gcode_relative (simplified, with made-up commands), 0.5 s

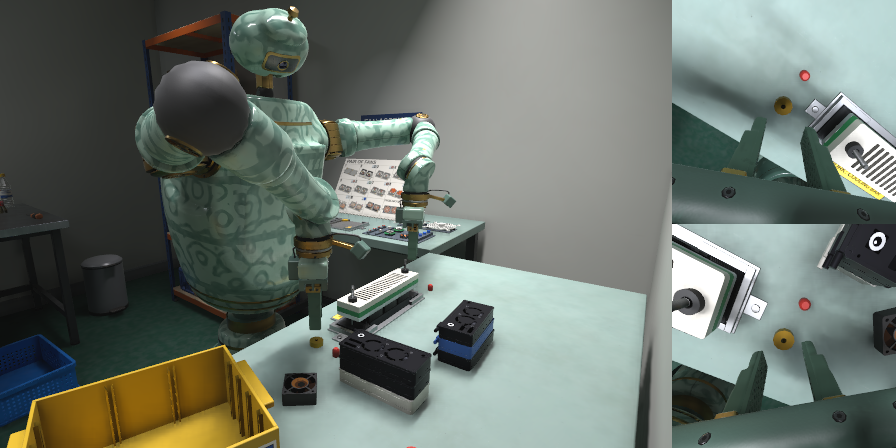R 307 -150 860, 0 0 -100, 51 -86 0, 37. L 359 218 891, 0 -2 -100, 27 -96 2, 37. Base. Camera 671 -682 1179, -50 84 -22, 86 51 -1

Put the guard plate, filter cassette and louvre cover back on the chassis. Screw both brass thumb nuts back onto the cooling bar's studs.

T1 G91 G1 X-0.3 Y0.6 Z-3.9
T2 G91 G1 X0.3 Y0.8 Z-30.0 A-0.2 B0.3 C0.6 S36.7
